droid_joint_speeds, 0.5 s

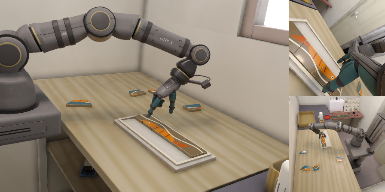R joints 11 65 -23 47 11 108 146, 467 -180 71, -1 18 -98, -100 -2 0, 51, tips 13 -4 105, 12 83 105, 5 36 62. Torso joints 521. Base. Camera -73 -901 431, 52 79 -33, 85 -52 8

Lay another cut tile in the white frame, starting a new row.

[-0.56, -0.61, 0.05, 0.88, -0.22, -0.81, -0.24, 0.47, 0.000, 0.006, 0.001, 0.001, -0.009, 0.001, 0.000, 0.000, 0.000, 0.000, 0.000, 0.000, 0.000]
